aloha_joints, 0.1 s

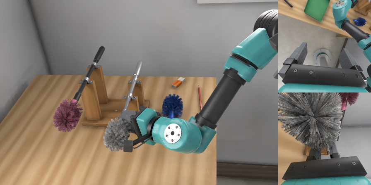R joints -18 76 68 -122 71 38, 887 1 918, 81 -56 -17, 18 -2 98, 25. L joints -22 5 126 -43 37 -129, 513 192 1144, 44 -5 -90, 1 -100 7, 94. Camera 730 768 1575, 12 -80 -59, -99 -7 -10
[-0.388, 0.095, 2.201, -0.746, 0.638, -2.244, 1.00, -0.321, 1.325, 1.182, -2.121, 1.245, 0.669, 0.26]

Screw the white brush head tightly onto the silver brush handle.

[-0.389, 0.095, 2.201, -0.747, 0.638, -2.244, 1.00, -0.340, 1.300, 1.171, -1.970, 1.172, 0.520, 0.26]
